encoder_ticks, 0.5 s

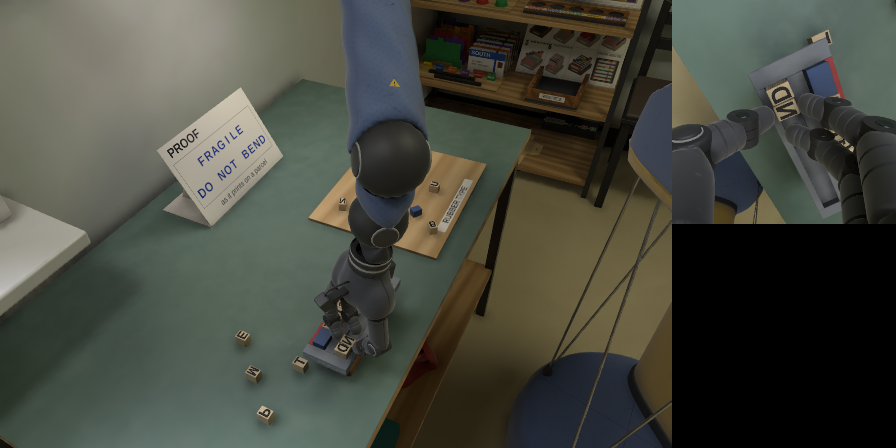R joints 104 9 -117 104 -68 0 -113, 712 64 84, 13 -7 -99, 44 -89 12, 15, tips 0 -20 175, 15 22 178, -15 12 175. Torso joints 666. Camera 782 595 797, -7 -75 -66, -99 14 -4
3227,2152,719,3229,1278,2044,757,15,0,-20,175,15,22,178,-15,12,175,666

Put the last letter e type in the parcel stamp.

3241,2156,730,3233,1265,2060,769,19,0,-21,176,15,21,178,-15,19,177,666
